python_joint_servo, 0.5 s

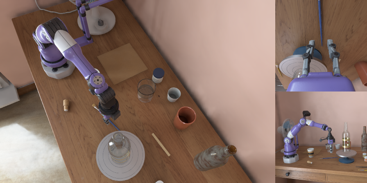R joints -15 38 79 0 62 -3, 386 100 825, 1 0 -100, -30 95 0, 32. Camera 657 28 1605, -38 25 -89, 48 88 5
arm.servo_j([-0.255, 0.665, 1.375, 0.005, 1.088, -0.057])
arm.gripper.move(0.032)

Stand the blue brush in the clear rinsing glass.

arm.servo_j([-0.255, 0.695, 1.392, -0.002, 1.051, -0.053])
